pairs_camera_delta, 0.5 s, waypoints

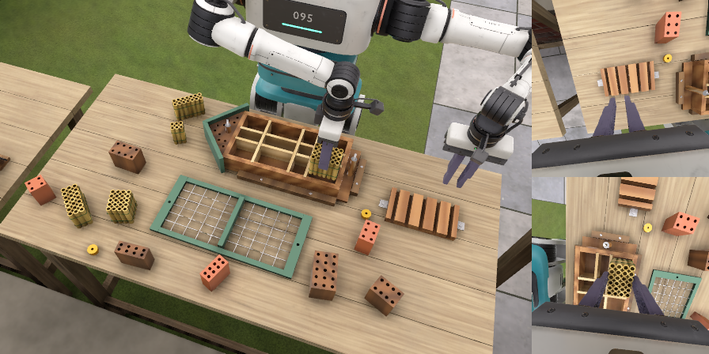R 156 -56 1122, -1 55 83, -32 79 -53, 55. L 455 6 1065, -1 56 83, -95 -27 17, 21. Base. Camera 1029, 1 -56 -83

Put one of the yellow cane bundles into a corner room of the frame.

R: position x=-1 y=+4 z=+5 rotation rx=-0.1 ry=+0.3 rz=+0.3 grip=-11 | L: position x=+0 y=+0 z=+0
